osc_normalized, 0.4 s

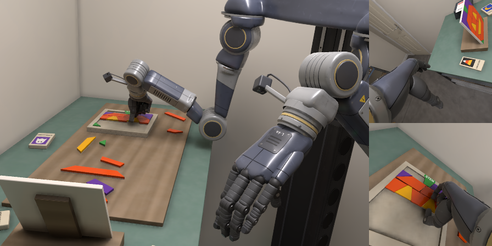R 248 -537 29, 7 -5 -100, -69 -72 -1, 18, tips 17 24 107, 17 68 108, 7 45 63, -10 42 56, -22 41 51. L 517 278 198, 0 0 -100, -100 0 0, 96, tips 15 12 123, 21 -106 124, 4 -106 125, -13 -107 122, -28 -104 102. Base. Camera 911 596 517, -58 -73 -35, -80 60 7

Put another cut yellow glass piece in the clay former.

[0.013, 0.021, 0.079, 0.000, 0.001, -0.007, 0.53, -0.004, -0.056, 0.016, -0.011, 0.057, 0.012, 0.000, 0.000, 0.000, 0.000, 0.000, 0.000, 0.000, 0.000, 0.000, 0.000, 0.000, 0.000, 0.000, 0.000, 0.000, -1.00, 0.000, 0.000, 0.000, 0.000, 0.000, 0.000, 0.000, 0.000, 0.000, 0.000, 0.000, 0.000, 0.000, 0.000, 0.000, 0.000, 0.000, 0.000]
